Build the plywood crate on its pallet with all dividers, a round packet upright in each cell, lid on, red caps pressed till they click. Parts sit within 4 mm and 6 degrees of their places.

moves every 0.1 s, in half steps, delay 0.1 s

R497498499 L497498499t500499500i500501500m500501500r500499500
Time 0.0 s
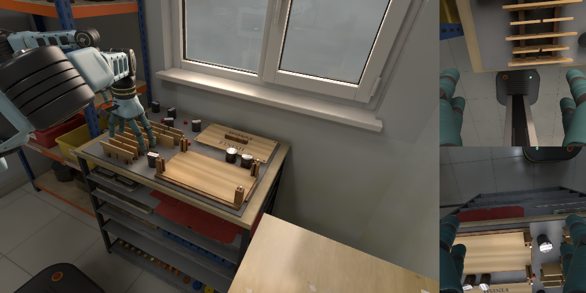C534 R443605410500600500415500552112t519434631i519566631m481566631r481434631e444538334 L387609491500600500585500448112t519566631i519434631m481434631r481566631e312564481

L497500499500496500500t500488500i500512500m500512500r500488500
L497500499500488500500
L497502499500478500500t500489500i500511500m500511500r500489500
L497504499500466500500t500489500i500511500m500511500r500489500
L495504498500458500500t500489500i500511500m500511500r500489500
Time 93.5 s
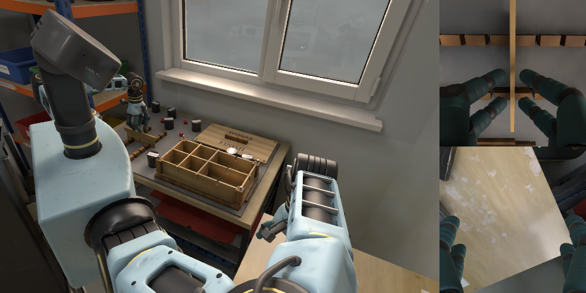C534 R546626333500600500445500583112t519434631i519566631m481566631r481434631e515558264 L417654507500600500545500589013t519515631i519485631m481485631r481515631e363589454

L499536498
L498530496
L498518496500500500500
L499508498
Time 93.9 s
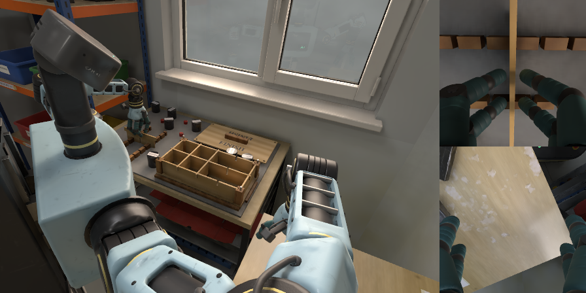C534 R546626333500600500445500583112t519434631i519566631m481566631r481434631e515558264 L417660507500600500544500590013t519515631i519485631m481485631r481515631e363589455

hold
L499500498
hold
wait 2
L499500498t500496500i500505500m500504500r500496500
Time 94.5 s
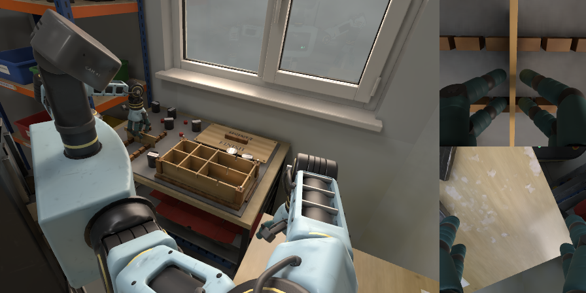C534 R546626333500600500445500583112t519434631i519566631m481566631r481434631e515558264 L417661507500600500544500590013t519515631i519485631m481485631r481515631e363589455

hold
Lt500496500i500505500m500504500r500496500
L499498498t500496500i500505500m500504500r500496500
L499496498t500496500i500505500m500504500r500496500
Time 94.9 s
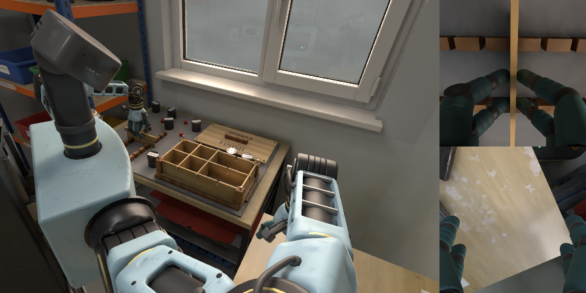C534 R546626333500600500445500583112t519434631i519566631m481566631r481434631e515558264 L417661507500600500544500590005t519511631i519490631m481489631r481511631e364589455

L499492498t500501500i500501500m500504500r500496500
L499478498t500495497i500510495m500508496r500492496
L499458498t500483491i500526484m500524485r500475485
L503426496500502500500t500473484i500538471m500536472r500463472
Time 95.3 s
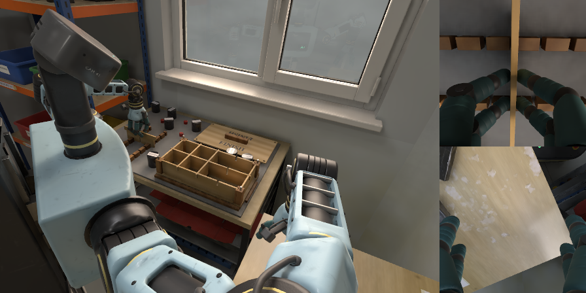C534 R546626333500600500445500583112t519434631i519566631m481566631r481434631e515558264 L417659507500600500544500590002t519510630i519492631m481491631r481509631e363589455

L510398493500504500500t500472482i500539468m500538469r500461468
L530384480500514500500i500539468
L553384463500524500500t500474483
L579404447500534500500
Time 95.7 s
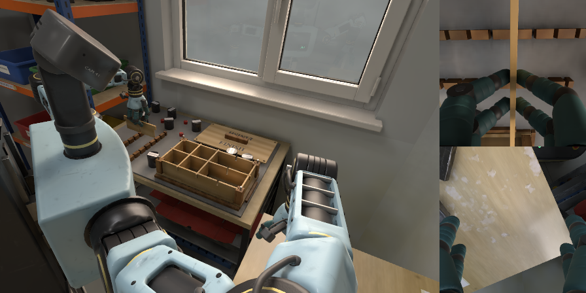C534 R546626333500600500445500583112t519434631i519566631m481566631r481434631e515558264 L420643505500600500548500588000t519508630i519493630m481493630r481508630e363588454

L595430436500542500500
L608458430500548500500
L613480427500550500500
L614492424498550501500
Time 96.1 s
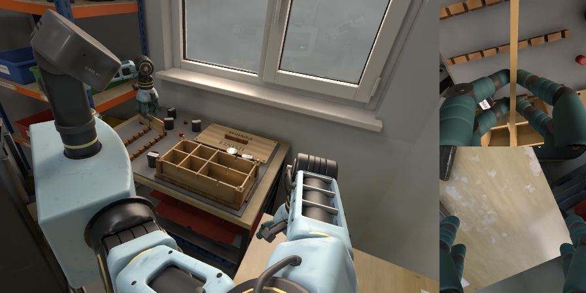C534 R546626333500600500445500583112t519434631i519566631m481566631r481434631e515558264 L438632494500600501570500571000t519508630i519493630m481493630r481508630e370590461

L614498424497550499500
L614498424499552498500
L612500425499552498500
L612498425499550498500e602522539
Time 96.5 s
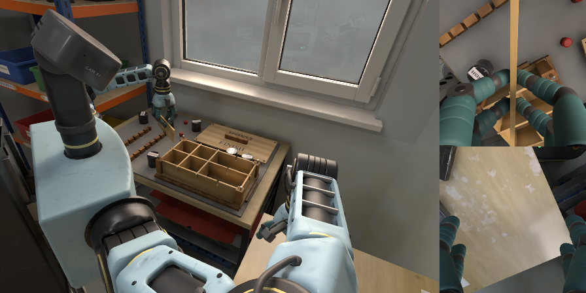C534 R546626333500600500445500583112t519434631i519566631m481566631r481434631e515558264 L457632481499600500588500548000t519508630i519493630m481493630r481508630e384595469

L612500425499550498500e610518533
L612498425499550498500e615514525
L612500425500550500500
L612498425500550500500
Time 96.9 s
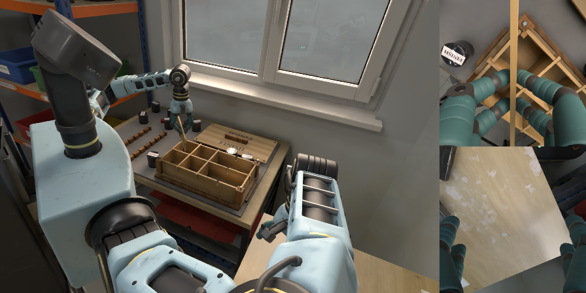C534 R546626333500600500445500583112t519434631i519566631m481566631r481434631e515558264 L474632471499600500597500524000t519508630i519493630m481493630r481508630e398598473

L614500424499550498500e620504500
L612498425501550497500e620488491
L612498425501550497500e616470484
L613498427501550497500e616472475
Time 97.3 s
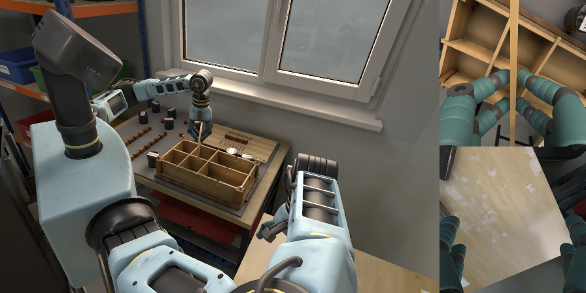C534 R546626333500600500445500583112t519434631i519566631m481566631r481434631e515558264 L493632458499600500600501495000t519508630i519493630m481493630r481508630e419599473

L611498428499550498500e616480466
L606500431499548498500e611490457
L598502437499544498500e598494455
L572514453501532497500e572500464
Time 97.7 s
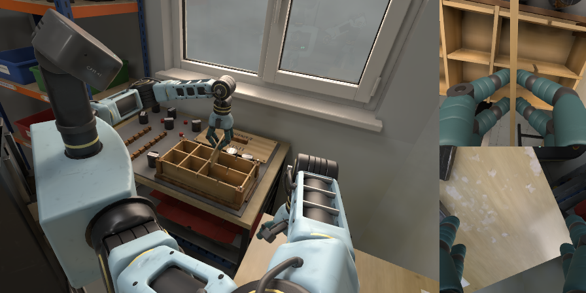C534 R546626333500600500445500583112t519434631i519566631m481566631r481434631e515558264 L512632446499600500594501467000t519508630i519493630m481493630r481508630e438595468

L545524470501520497500
L520522487
L505512497
L498504501499502498500
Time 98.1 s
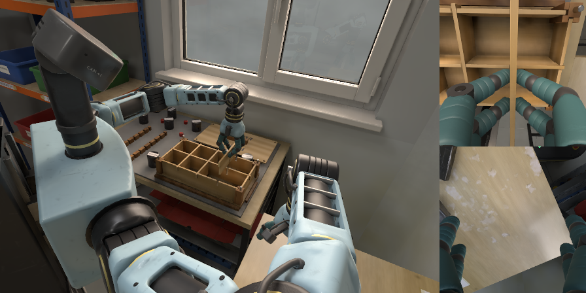C534 R546626332500600500445500583112t519434631i519566631m481566631r481434631e515558264 L520635441499600500590501456000t519508630i519493630m481493630r481508630e448595463

hold
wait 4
L496498502
hold
hold
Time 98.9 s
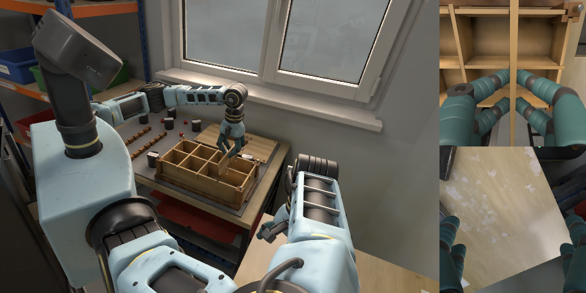C534 R546626332500600500445500583112t519434631i519566631m481566631r481434631e515558264 L520635441500600500590500455000t519508630i519493630m481493630r481508630e448595463

hold
L493510499505498497500
L492522497509498495500
L492534497511498494500
L494538497509500495500
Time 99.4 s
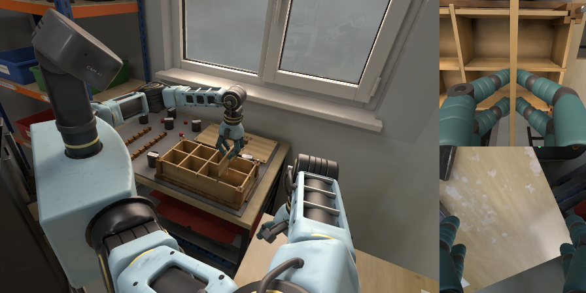C534 R546626332500600500445500583112t519434631i519566631m481566631r481434631e515558264 L519638441501600503590500456000t519508630i519493630m481493630r481508630e447596463

L495538498
L496534497
L497528499
L497522499
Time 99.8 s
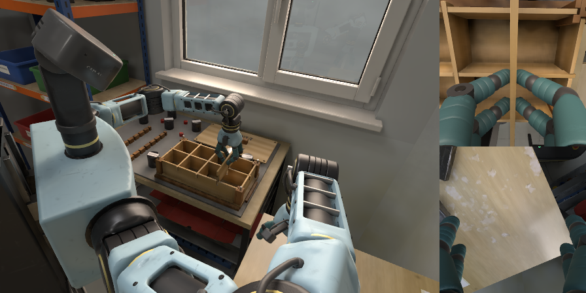C534 R546626332500600500445500583112t519434631i519566631m481566631r481434631e515558264 L519644441503600506590500456000t519508630i519493630m481493630r481508630e446598464

L496516497
L495512496
L495510496
L496510497498500501500t500475484i500539467
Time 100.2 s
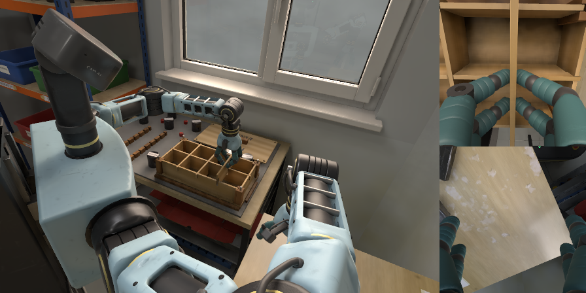C534 R546626332500600500445500583112t519434631i519566631m481566631r481434631e515558264 L519647440503600506590500456000t519508630i519493630m481493630r481508630e446600464

L497510504495500503500
L499512507491500505500
L501514506491500505500
L501518506491500505500
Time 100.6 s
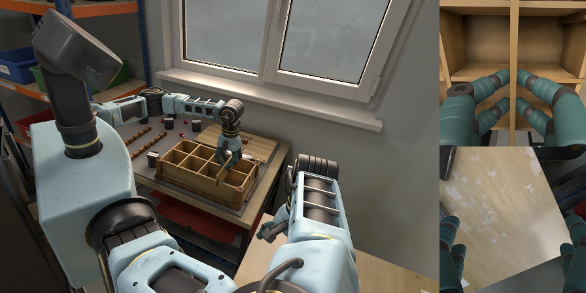C534 R546626332500600500445500583112t519434631i519566631m481566631r481434631e515558264 L519649441501600503590501456000t519508630i519493630m481493630r481508630e446601464

L500522504
L498526501
L498530501
L497530499
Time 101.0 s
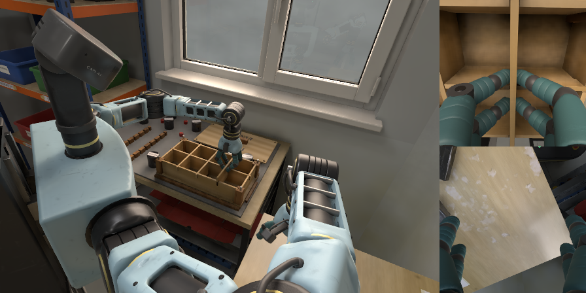C534 R546626332500600500445500583112t519434631i519566631m481566631r481434631e515558264 L519654441499600500590501456000t519508630i519493630m481493630r481508630e446603463

L497526499
L497520499
hold
hold
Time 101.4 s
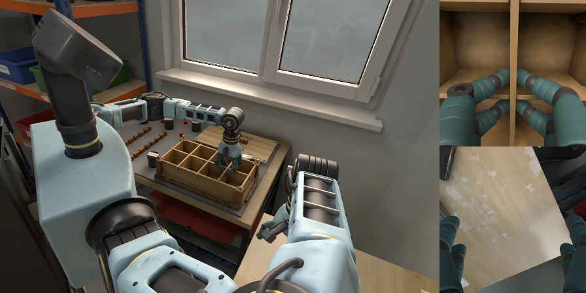C534 R546626332500600500445500583112t519434631i519566631m481566631r481434631e515558264 L519658441499600500590501456000t519508630i519493630m481493630r481508630e446605463

hold
Lt500481489i500532477m500530479r500469478
L498496501t500493497i500512494m500511494r500488494
L498482501t500501500i500499500m500499500r500501500
L496464500t500503500i500497500m500497500r500503500
L486442503t500505500i500495500m500496500r500505500
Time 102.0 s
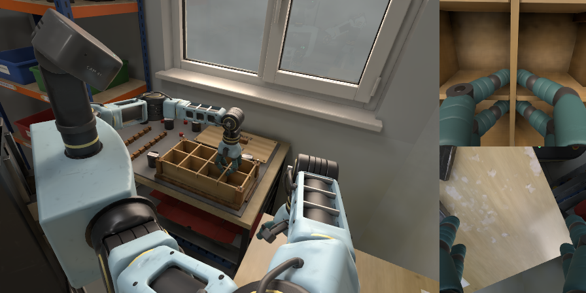C534 R546626332500600500445500583112t519434631i519566631m481566631r481434631e515558264 L519657441499600500590501456001t519509630i519491631m481491630r481509630e446604463

L469432510500502500500t500518500i500481500m500482500r500518500
L438444519500506500500t500524500i500479500m500480500r500524499
L407466529500510500500t500521500i500483500m500483501r500523499
L380486538500512500500t500507500i500492500r500510500
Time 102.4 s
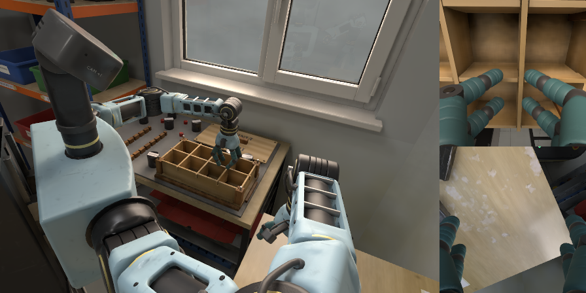C534 R546626332500600500445500583112t519434631i519566631m481566631r481434631e515558264 L513647443500600500589500455038t519529630i519474631m481475631r481527631e439600467

L366496541498512501500t500499501r500501501
L361498541498514501500t500496501r500496501
L360500542499514503500
L360500542499514503500r500498500
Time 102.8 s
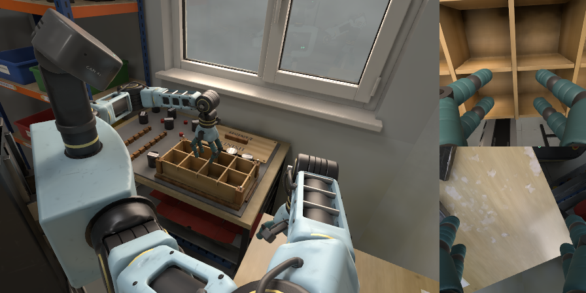C534 R546626333500600500445500583112t519434631i519566631m481566631r481434631e515558264 L495646449501600500586500449046t519532631i519470631m481470631r481532631e422600472

L360500542501514502500
L359500541501514502500
L359500541501514502500
L360500542499514503500
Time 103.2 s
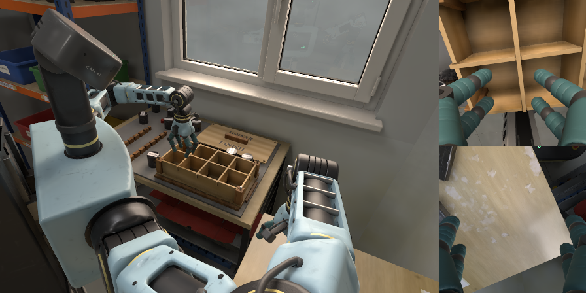C534 R546626333500600500445500583112t519434631i519566631m481566631r481434631e515558264 L472646456501600500582500442044t519530631i519470631m481469631r481531631e397598472

L363502540499514503500
L377510537499512503500e379476433
L398520529498510501500
L432538518
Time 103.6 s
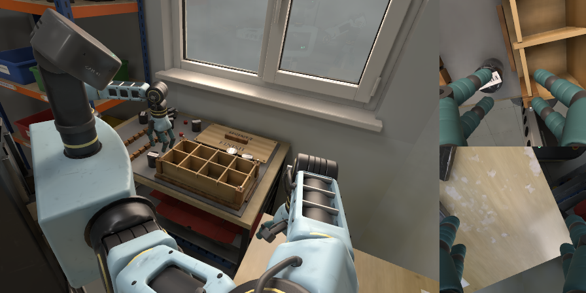C534 R546626333500600500445500583112t519434631i519566631m481566631r481434631e515558264 L450646464500600500577500436044t519530631i519470631m481469631r481531631e373593463

L462548509
L484540504501502502500
hold
hold
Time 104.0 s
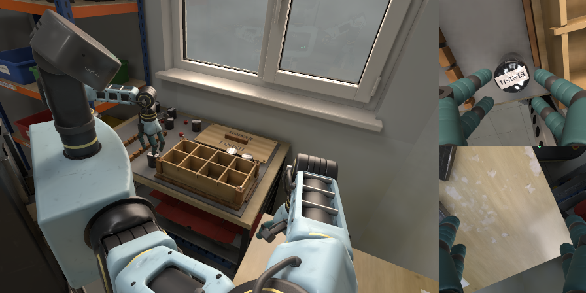C534 R546626333500600500445500583112t519434631i519566631m481566631r481434631e515558264 L441653466500600500575500434044t519530631i519470631m481469631r481531631e366592457

hold
hold
hold
L499500498
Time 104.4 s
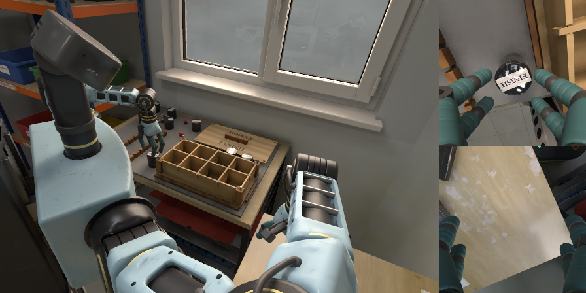C534 R546626333500600500445500583112t519434631i519566631m481566631r481434631e515558264 L441654466500600500575500434044t519530631i519470631m481469631r481531631e366591457

L501500497
hold
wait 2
L499506498
L499514498
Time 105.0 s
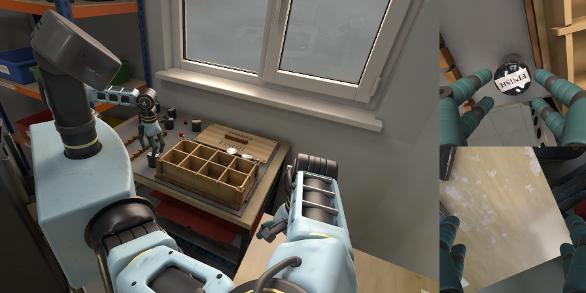C534 R546626333500600500445500583112t519434631i519566631m481566631r481434631e515558264 L441654466500600500575500434044t519530631i519470631m481469631r481531631e366592457

L499524498
L499528498
L499528498
L499524498
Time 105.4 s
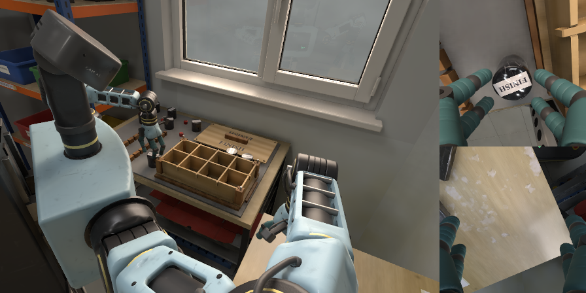C534 R546626333500600500445500583112t519434631i519566631m481566631r481434631e515558264 L441658466500600500575500434044t519530631i519470631m481469631r481531631e366592458

L499514498
hold
hold
hold
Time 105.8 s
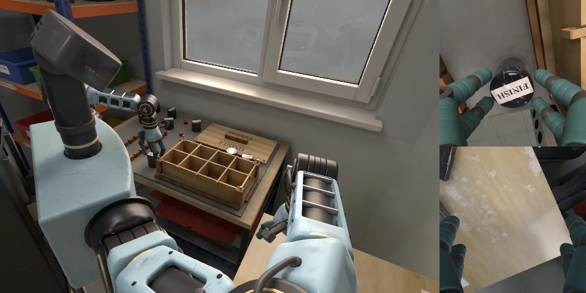C534 R546626333500600500445500583112t519434631i519566631m481566631r481434631e515558264 L441660466500600500575500434044t519530631i519470631m481469631r481531631e367592458

L499500498t500495500i500505500m500505500r500495500
L499502498
Lt500495500i500505500m500506500r500495500
L499498498t500495500i500505500m500506500r500495500
Lt500498500i500502500m500502500r500498500
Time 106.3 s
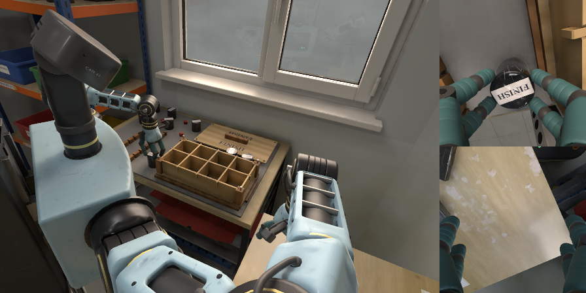C534 R546626333500600500445500583112t519434631i519566631m481566631r481434631e515558264 L441661466500600500575500434036t519526631i519474631m481474632r481527631e367592458

L500494500t500495498i500508498m500508498r500492498
L498482501t500491497i500515496m500515496r500486496
L499464498t500489496i500518494m500518494r500483494
L501436497r500484495
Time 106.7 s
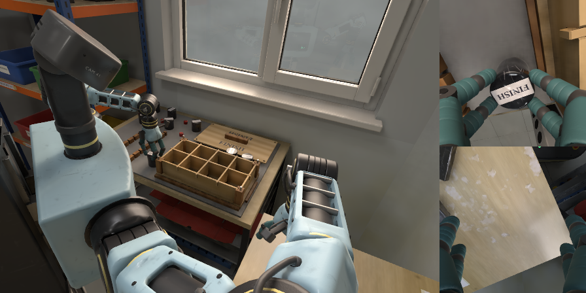C534 R546626333500600500445500583112t519434631i519566631m481566631r481434631e515558264 L441659466500600500575500434034t519525631i519475631m481475631r481525631e367592458

L506412495500498500500
L527396486500494500500i500516495
L550396476500490500500
L578410463500488500500
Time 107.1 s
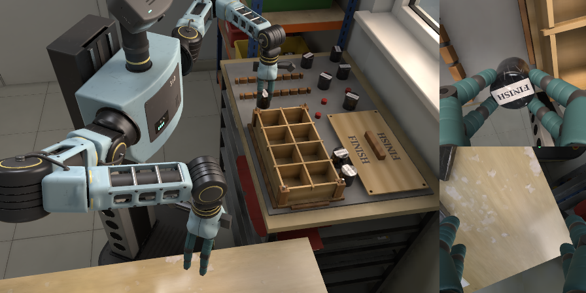C547 R497695360500600500535500594112t519434631i519566631m481566631r481434631e423627345 L544714520500600500492500400033t519524630i519475631m481475631r481525631e494660579

L521430394500484500500
L523456378500480500500
Re500500500 L523478368500480500500e629514415
L523490366500478500500
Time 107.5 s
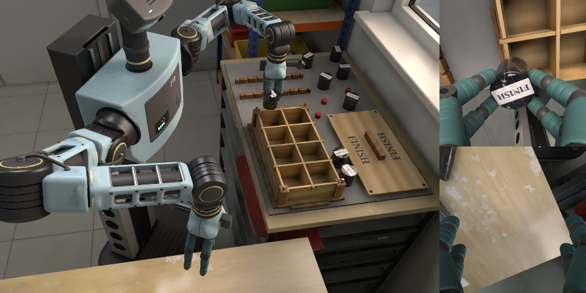C547 R497695360500600500535500594112t519434631i519566631m481566631r481434631e423627345 L548703503500600500502500400033t519524630i519475631m481475631r481525631e512663571

L523498368498480500500
L521510382498482500500
L518524402498484500500
L511548435
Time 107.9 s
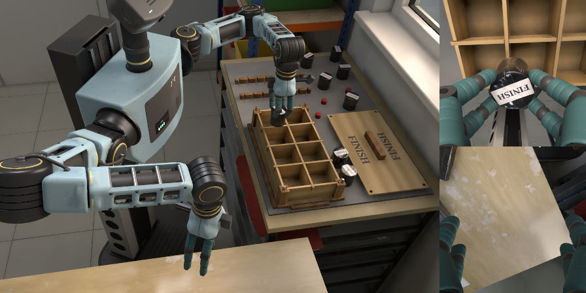C547 R497695360500600500535500594112t519434631i519566631m481566631r481434631e423627345 L552703482500600501513501401033t519524630i519475631m481475631r481525631e530665555

L505568464498494498500
L500582486
L498586498
L498576502
